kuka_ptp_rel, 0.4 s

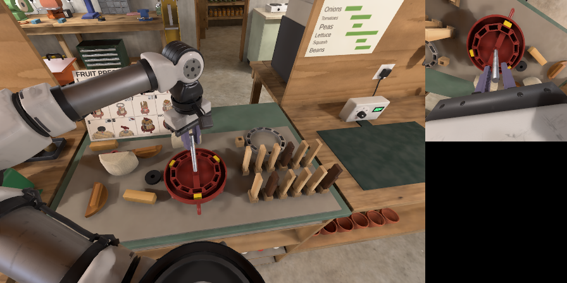R joints -67 110 72 124 63 93 82, 605 -1 1102, 1 1 -100, -61 80 0, 23. Torso joints 674. Base. Camera 250 -11 1467, 69 -10 -72, -14 -99 0

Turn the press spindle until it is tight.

PTP_REL {A1 0.01, A2 0.31, A3 0.08, A4 -0.13, A5 -0.35, A6 -0.06, A7 -49.45}
